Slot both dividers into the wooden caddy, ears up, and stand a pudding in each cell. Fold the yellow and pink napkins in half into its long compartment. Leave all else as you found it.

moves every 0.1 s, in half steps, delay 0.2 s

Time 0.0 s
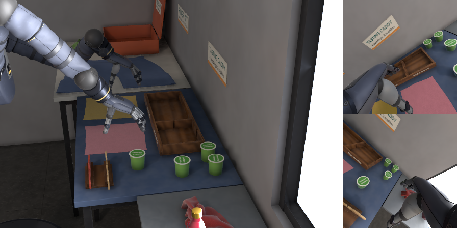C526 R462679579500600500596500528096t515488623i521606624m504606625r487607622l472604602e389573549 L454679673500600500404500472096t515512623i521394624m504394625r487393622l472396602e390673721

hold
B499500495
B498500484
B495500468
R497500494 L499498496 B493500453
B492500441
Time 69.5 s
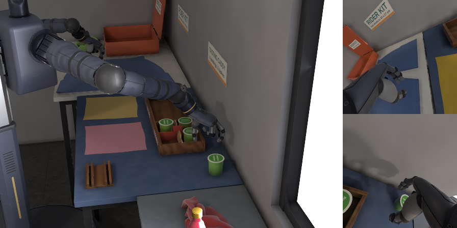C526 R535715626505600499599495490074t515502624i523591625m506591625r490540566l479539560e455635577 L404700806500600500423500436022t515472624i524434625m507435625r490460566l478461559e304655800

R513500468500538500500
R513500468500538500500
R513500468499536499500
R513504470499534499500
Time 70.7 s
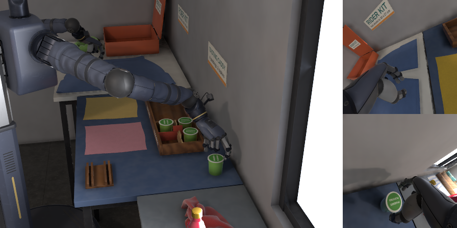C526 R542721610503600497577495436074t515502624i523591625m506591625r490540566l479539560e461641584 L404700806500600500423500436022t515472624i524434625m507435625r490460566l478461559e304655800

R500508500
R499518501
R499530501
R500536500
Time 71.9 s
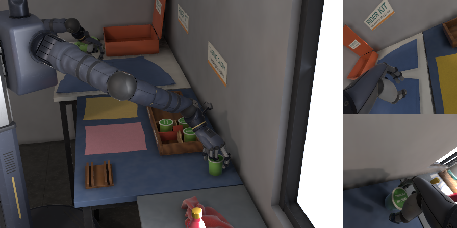C526 R541730610504600497577495436074t515502624i523591625m506591625r490540566l479539560e462645586 L404700806500600500423500436022t515472624i524434625m507435625r490460566l478461559e304655800

Rt500505500i500495500m500495500
Ri500495500m500495500
Rt500504500i500495500m500495500
Rt500504500i500495500m500495500
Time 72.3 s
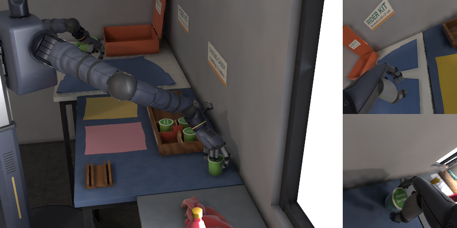C526 R542730611504600497577495436066t515506624i523587625m506587625r490540566l479539560e462645586 L404700806500600500423500436022t515472624i524434625m507435625r490460566l478461559e304655800

Rt500504500i500495500m500495500
Rt500504500i500495500m500495500
Rt500504500i500495500m500495500
Rt500504500i500495500m500495500
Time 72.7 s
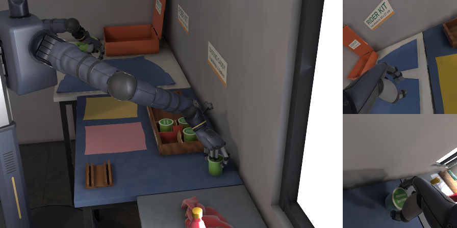C526 R542730611504600497577495436057t515510624i523582625m506582625r490540566l479539560e462645586 L404700806500600500423500436022t515472624i524434625m507435625r490460566l478461559e304655800

Rt500504500i500501500m500501500
Rt500503500i500499500m500499500
Rt501508499i500496499m500496499r500500498l500500498
Rt501513498i500492499m500492498r500500497l501500497
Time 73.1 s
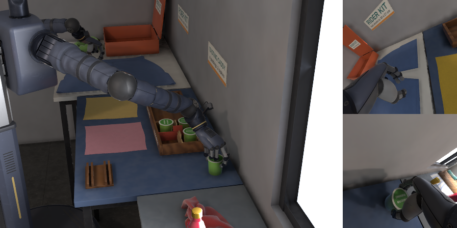C526 R542730611504600497577495436051t515513624i523579625m506579625r490540566l479539560e462645586 L404700806500600500423500436022t515472624i524434625m507435625r490460566l478461559e304655800

Rt501513498r500500497
Rt501515498i499491499m500492498r500500497l501501497
Rr500500497
R499496501i499492499r500500497l500500498
R500486500r500500497l500500498
R500474500
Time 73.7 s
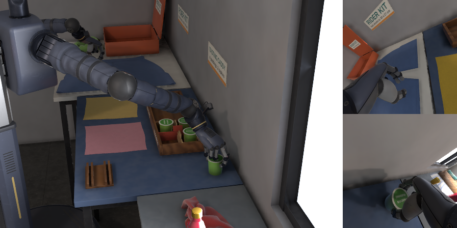C526 R542730611504600497577495436048t515515624i524577625m507578625r490540562l479540556e462645586 L404700806500600500423500436022t515472624i524434625m507435625r490460566l478461559e304655800

R499456499r500501498l500501498
R499440499
R494424503
R487418513r500501498l500501499
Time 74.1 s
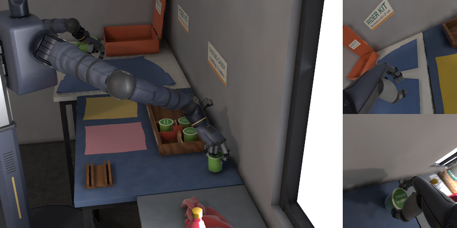C526 R542725611504600497577495436048t515514624i524577625m507577625r490540558l479540553e461642585 L404700806500600500423500436022t515472624i524434625m507435625r490460566l478461559e304655800

R470434532
R451462553
R439482569r499502499l500500499
R430496577
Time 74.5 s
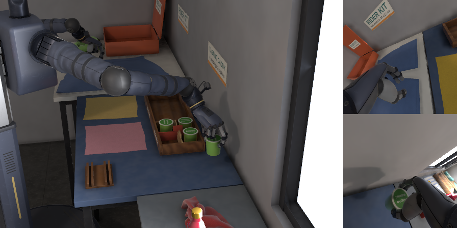C526 R538709614504600497577495436048t515514624i524577625m507577625r490541557l478541552e458637580 L404700806500600500423500436022t515472624i524434625m507435625r490460566l478461559e304655800

R427502580
R426502581
R426500581
R426500581 L500500500
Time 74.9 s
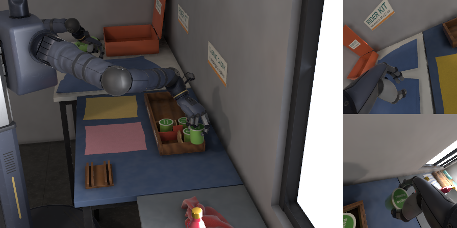C526 R523707630505600497577494436048t515514624i524577625m507577625r490543556l478542551e459638582 L404700806500600500423500436022t515472624i524434625m507435625r490460566l478461559e304655800

R429504579e529524541
R433510572
R450524555
R470540535
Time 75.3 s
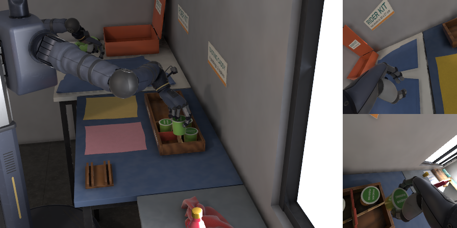C526 R507707647505600497577494436048t515514624i524577625m507577625r490543556l478541551e464643589 L404700806500600500423500436022t515472624i524434625m507435625r490460566l478461559e304655800

R487542515
R496534504
R497518500
R499504499500498500500
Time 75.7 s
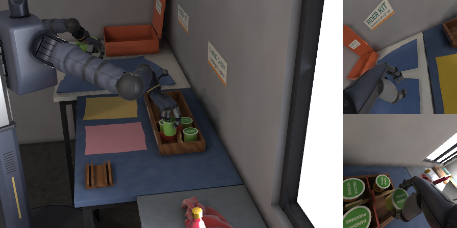C526 R499714656504600497577494436048t515514624i524577625m507577625r490543556l478541551e468649596 L404700806500600500423500436022t515472624i524434625m507435625r490460566l478461559e304656800

R500498500
hold
R500500500
R501508499
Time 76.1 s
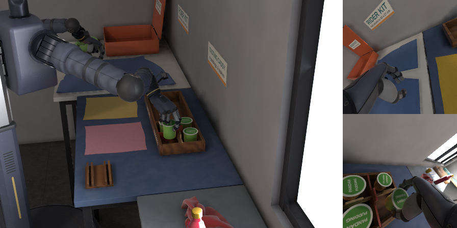C526 R499717656504600497577495437048t515514624i524577625m507577625r490543556l478541551e468650596 L404700806500600500423500436022t515472624i524434625m507435625r490460566l478461559e304655800

R503518500503500500500
R501528501
R500536500
R500534500
